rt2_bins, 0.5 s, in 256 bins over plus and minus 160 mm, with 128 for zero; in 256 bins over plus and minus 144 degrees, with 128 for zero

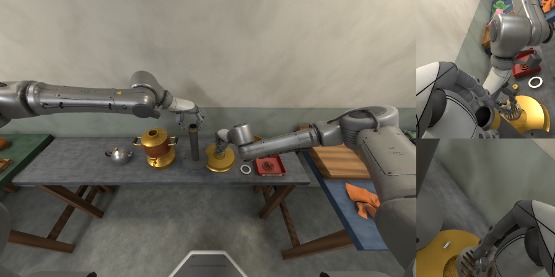R 638 -64 95, 5 3 -100, 90 43 6, 7, tips 16 37 134, 25 58 135, 7 61 136, -11 53 131. L 585 69 282, 3 -10 -99, -37 92 -10, 29, tips 16 -33 132, 28 -76 134, 5 -79 134, -12 -85 131. Base. Head 0 46. Camera 138 1 685, 69 0 -72, 0 -100 0

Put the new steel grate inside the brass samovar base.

0 127 130 122 128 128 128 255 128 128 128 128 128 128 128 128 128 128 128 128 128 128 128 128 128 128 220 128 128 128 128 128 128 128 128 128 128 128 128 128 128 128 128 128
